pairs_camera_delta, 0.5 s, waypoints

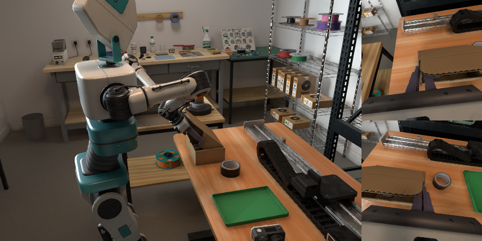R 106 102 1532, 68 61 40, 19 39 -90, 2. L 63 23 1723, 68 61 40, 21 37 -91, 14. Base. Camera 825, -3 -92 -39

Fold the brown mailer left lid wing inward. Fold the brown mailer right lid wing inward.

R: position x=+0 y=+1 z=+0 rotation rx=+0.0 ry=-0.2 rz=+0.4 grip=-2 | L: position x=-17 y=-20 z=-7 rotation rx=-0.3 ry=+0.3 rz=+0.4
